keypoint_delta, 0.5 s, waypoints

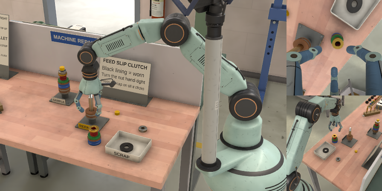R -206 837 1321, -1 100 0, -40 0 -92, 65, tips 0 -41 146, 35 20 146, -35 21 146. Base. Camera 1000, 0 50 86, 100 -1 0

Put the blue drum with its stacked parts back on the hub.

R501608489519501493479500506t500500500i500500500m499501500 B500500500
